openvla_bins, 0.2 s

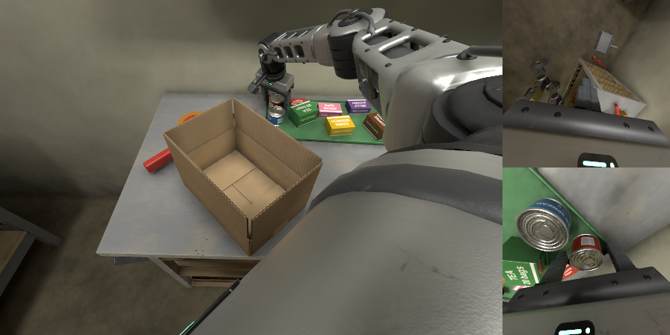R 87 -229 786, 15 41 90, -82 -46 35, 73. L -494 195 162, -6 38 92, -22 -91 36, 0. Base. Head -43 53. Camera 1339, 0 -60 -80

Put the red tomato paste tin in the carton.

128 128 128 128 128 128 78 128 128 128 128 128 128 1 128 128 128 128 128
